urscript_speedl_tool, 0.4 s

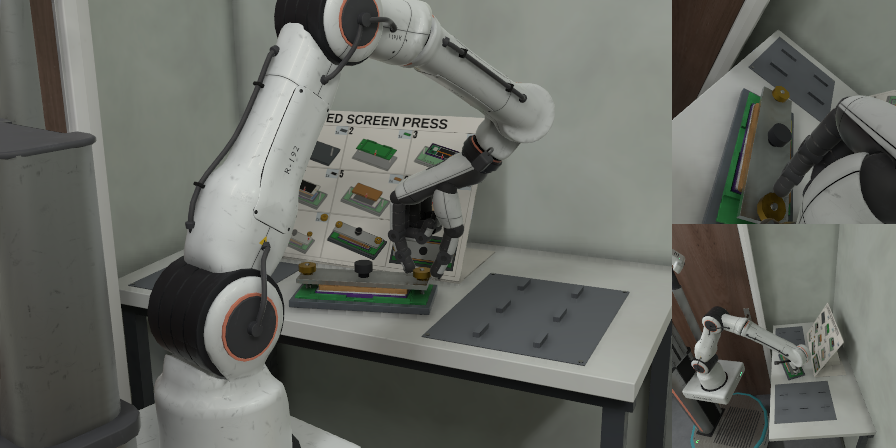R 123 453 1338, -5 100 3, -88 -6 47, 13, tips 21 40 176, 22 87 178, 9 62 105, -14 57 94, -31 56 84. Base. Camera 519, -1 27 96, 100 3 0

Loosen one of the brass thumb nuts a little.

speedl(in_tool([0.000, 0.000, 0.000, 0.00, 0.00, 0.00]), a=5)
rq_move(255)
set_thumb([0.003, 0.036, -0.008])
set_index([0.005, -0.028, -0.010])
set_middle([0.000, 0.001, -0.018])
set_ring([0.000, 0.000, -0.015])
set_little([0.002, 0.003, -0.012])
set_base([0.000, 0.000, 0.000])
